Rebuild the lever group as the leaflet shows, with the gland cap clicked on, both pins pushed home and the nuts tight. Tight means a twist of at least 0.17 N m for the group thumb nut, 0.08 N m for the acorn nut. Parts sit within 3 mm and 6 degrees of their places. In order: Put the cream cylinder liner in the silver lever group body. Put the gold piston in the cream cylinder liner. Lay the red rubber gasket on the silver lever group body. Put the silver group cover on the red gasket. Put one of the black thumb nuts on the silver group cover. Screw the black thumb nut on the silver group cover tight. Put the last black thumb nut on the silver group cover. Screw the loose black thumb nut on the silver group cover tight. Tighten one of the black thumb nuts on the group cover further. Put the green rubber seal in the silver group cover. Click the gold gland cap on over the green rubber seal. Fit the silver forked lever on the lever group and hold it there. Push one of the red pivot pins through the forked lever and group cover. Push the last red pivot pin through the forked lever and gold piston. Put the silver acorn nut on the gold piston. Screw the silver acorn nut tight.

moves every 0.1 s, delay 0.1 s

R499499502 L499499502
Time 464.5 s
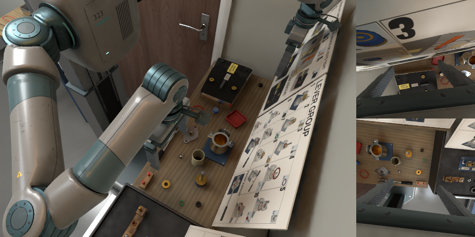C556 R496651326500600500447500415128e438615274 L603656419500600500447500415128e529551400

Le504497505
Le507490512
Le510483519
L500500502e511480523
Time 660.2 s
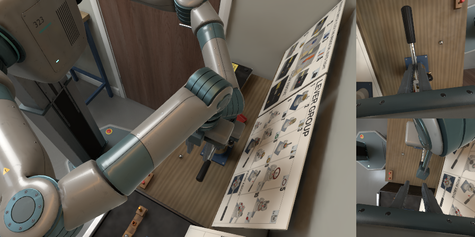C556 R516649321500600500588500453037e448597271 L537691348502600503412500547012e510597424

L499503499
L499504500
L499503500
L500501501
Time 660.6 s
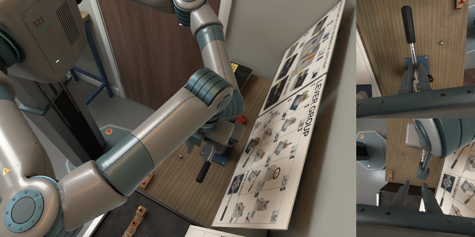C556 R516649320500600500588500453037e448597271 L537692348502600503412500547012e510598423

L500500501
L499499502
L498499502
L498500502
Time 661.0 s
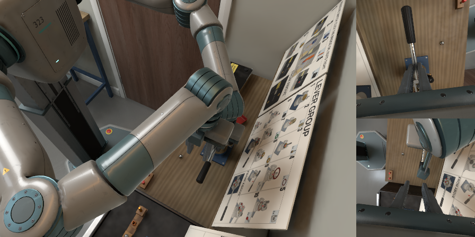C556 R516649320500600500588500453037e448597271 L537693348502600503412500547012e510599423

L499500501
L499502501
L499504501
L499506501
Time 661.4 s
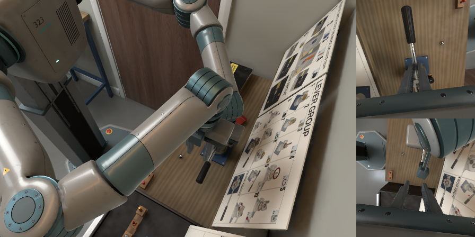C556 R516649321500600500588500453037e448597271 L537694348502600503412500547012e510599423

L499507502
hold
hold
L499500501
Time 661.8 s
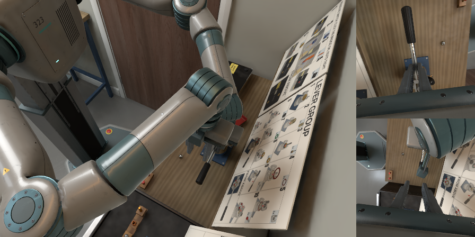C556 R516649320500600500588500453037e448597271 L537696348502600503412500547012e509601423

hold
hold
hold
L499493501497500498500
L500487501495500495500
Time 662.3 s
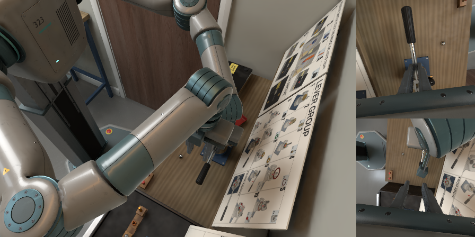C556 R516649320500600500588500453037e448597271 L537696348502600503412500547012e509601423

L500482501494500493500
L500482501494500494500e507482513
L500486501495501496500
hold
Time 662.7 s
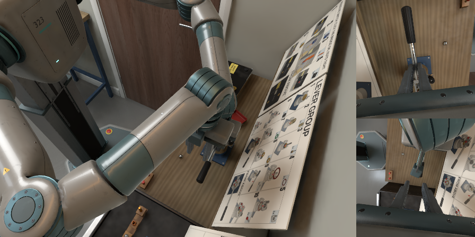C556 R516649321500600500588500453037e448597271 L537692348509600497412509546012e512597427

hold
hold
hold
hold
hold
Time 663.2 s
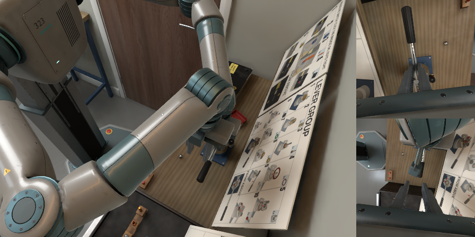C556 R516649320500600500588500453037e448597271 L537691347510599496412510547012e512594429

L498498501
L498498501
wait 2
L498499502
L498501502
L499502502
L499502502
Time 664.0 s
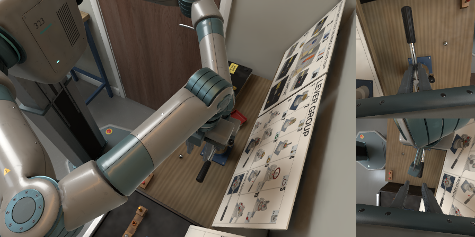C556 R516649320500600500588500453037e448597271 L537691347510599496412510547012e512594429

L500501501
L500501501
L499500501
L498500502
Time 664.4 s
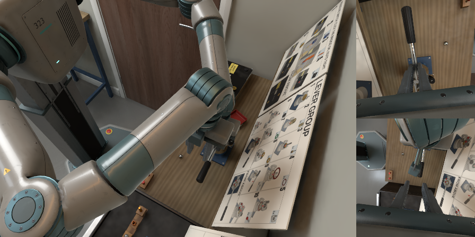C556 R516649320500600500588500453037e448597271 L537692348510599496412510547012e512595429

L498500502499500500500
L499501501
L499502501
L499504501
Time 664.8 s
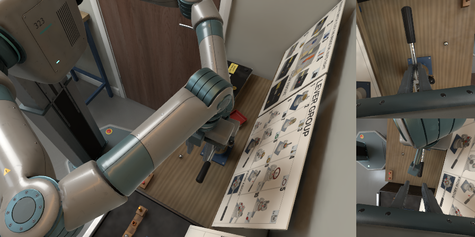C556 R516649320500600500588500453037e448597271 L537693348510599496412510547012e512595429

L499505501
L499506501
L499504501
hold
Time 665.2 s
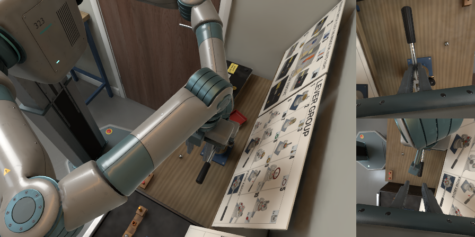C556 R516649320500600500588500453037e448597271 L537695348510599496412510547012e512597429

hold
L499495501
L499490501
L500486501
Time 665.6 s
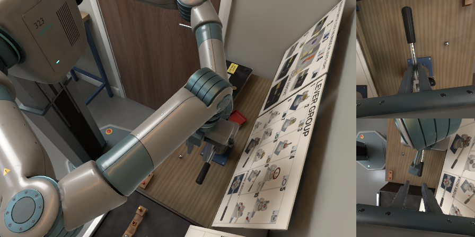C556 R516649320500600500588500453037e448597271 L537695347510599496412510547012e512597428

L500484501
L500487501
hold
L499496501
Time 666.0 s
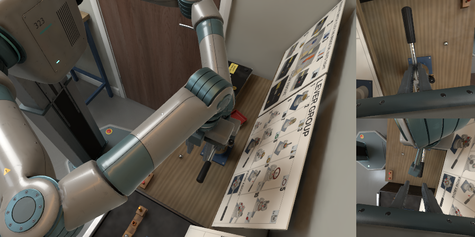C556 R516649321500600500588500453037e448597271 L537691347510599496412511547012e512595429

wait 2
L499500502
L499502502
L499503501
L499503501
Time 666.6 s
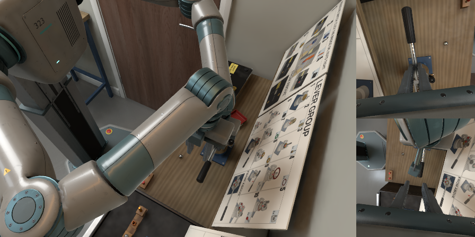C556 R516649320500600500588500453037e448597271 L537691347510599496412510547012e512595429

hold
L500502501
L499501501
L498500502
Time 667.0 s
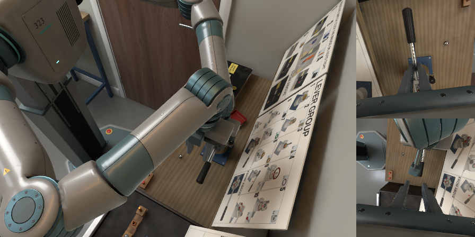C556 R516649320500600500588500453037e448597271 L537692347510599496412511547013e512596429

L498500502
L499500501
L499502501
L499504501
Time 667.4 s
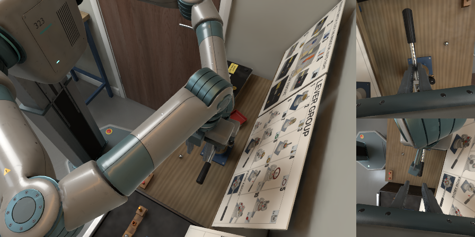C556 R516649321500600500588500453037e448597271 L537693348510599496412511547013e512597429

L499506501
L499506501
L499504501
hold
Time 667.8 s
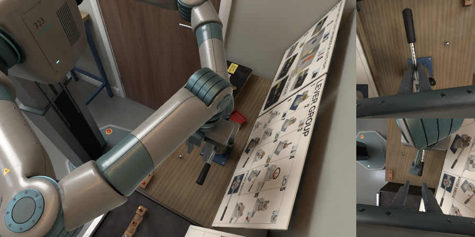C556 R516649320500600500588500453037e448597271 L537696347510599496412510547013e512599428

hold
hold
L499493502497500501500
L498487501496500502500e503495507
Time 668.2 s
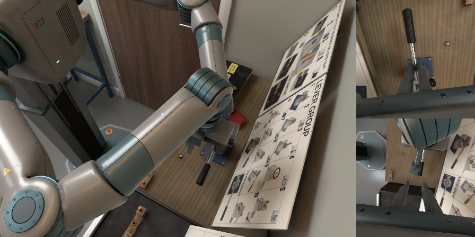C556 R516649320500600500588500453037e448597271 L537696347510599496412511547013e512599429

Re503500502 L499482502494500503500e505493512
L498482501494500503500
L498486501
L499491501497500501500
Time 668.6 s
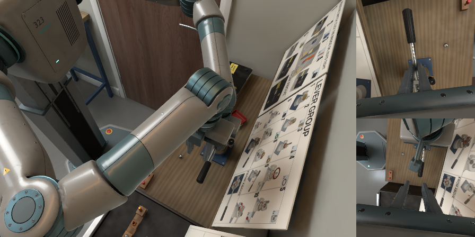C556 R516649321500600500588500453037e448597271 L537692347507599490412511546013e514596432

hold
L499498501
hold
hold
hold
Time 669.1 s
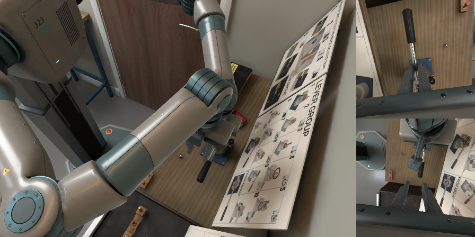C556 R516649320500600500588500453037e448597271 L537691347507599489412511546013e514595434

L498500502
L498503502500501500500
L498504502
L499503502
L499501501
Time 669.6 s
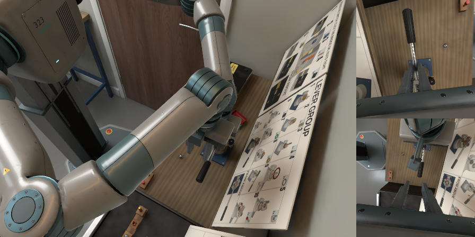C556 R516649320500600500588500453037e448597271 L536692347507599489412511547013e514596434

L500500501
L499500501
L497499502
L497500502
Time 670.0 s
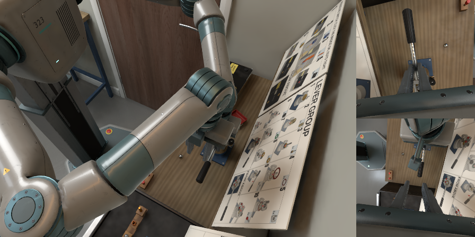C556 R516649320500600500588500453037e448597271 L537693347507599490412511547013e514597433

L499500502
L500502501499500501500
L499504501
L499506501
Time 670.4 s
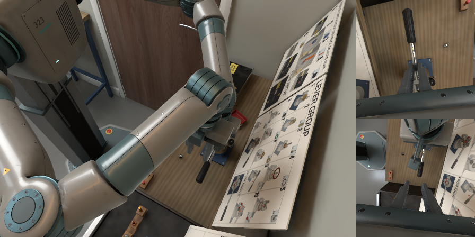C556 R516649320500600500588500453037e448597271 L536693348506599489412510547013e514597433

L499507501
hold
hold
hold
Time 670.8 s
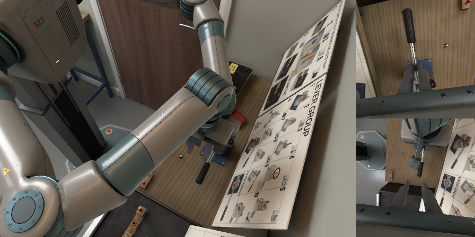C556 R516649320500600500588500453037e448597271 L536696347506599489412510547013e514599433

hold
R487514506497496501487
R475531510495492502500
R463546514493489503500
R459551515492487503500
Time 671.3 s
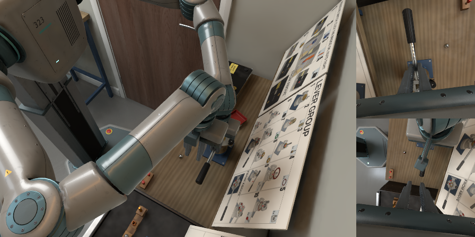C556 R512655322499600497590500457024e447598271 L536696347506599489412510547013e514599433

R457552515491486504500
R457553515491486504500
R458553515491486503500
R458553515491486503500e501525505
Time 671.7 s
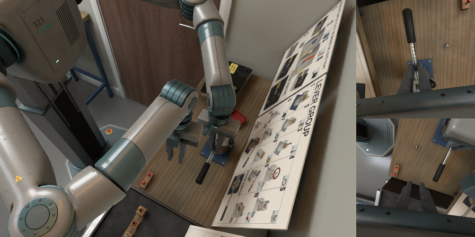C556 R498672326496599487596500472024e446607271 L536696347506599489412510547013e514599433

R458553515491486502500
R458552515491486502500
R459552516491486501500
R460552515491486501500
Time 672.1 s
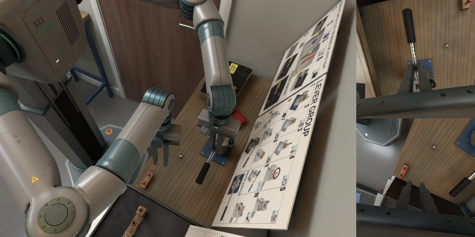C556 R485690331497597476599500487024e446615272 L536696347506599489412510547013e514599433

R465551511492488501500
R471547507493489501500
R482533503
R490518502498496500500
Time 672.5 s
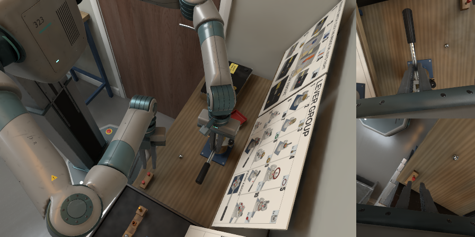C556 R474706334500594467600500501024e447627277 L536696347506599489412510547013e514600433

hold
hold
hold
hold
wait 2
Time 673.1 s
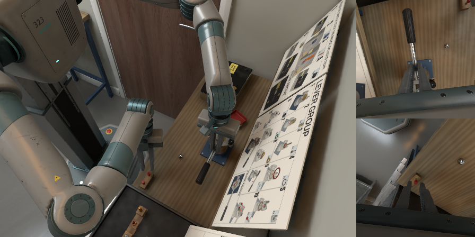C556 R473709334501594466600500503024e446630278 L536696347506599489412510547013e514600433

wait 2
R500508498e500500500
R501517495
R501521493
R500518494
R499511497
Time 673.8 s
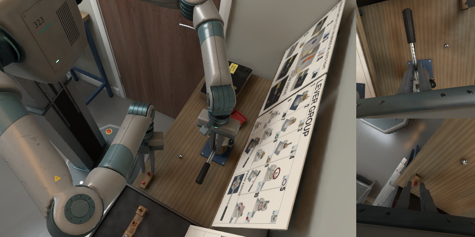C556 R473713332501594466600500503024e445631277 L536696347506599489412510547013e514600433

R499505499
hold
hold
hold
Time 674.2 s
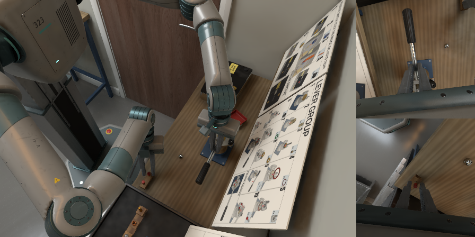C556 R473716331501594466600500503024e444632277 L536696347506599489412510547013e514600433

R499499501499500500476
hold
hold
hold
